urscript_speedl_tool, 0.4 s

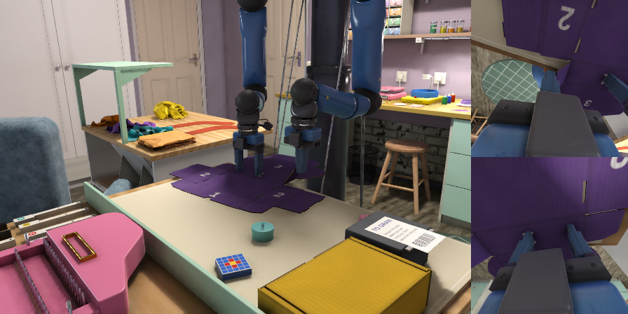R 31 399 1183, 0 100 -1, -76 0 65, 70. L 182 358 1050, -1 100 1, -76 -2 65, 0. Base. Camera 423, -1 29 96, 100 3 0

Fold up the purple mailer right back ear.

speedl(in_tool([0.000, 0.000, 0.000, 0.00, 0.00, 0.00]), a=5) # right
rq_move(65) # right
speedl(in_tool([0.001, 0.121, -0.008, -0.23, 0.00, 0.00]), a=5) # left
rq_move(252) # left
set_base([0.000, 0.000, 0.000])
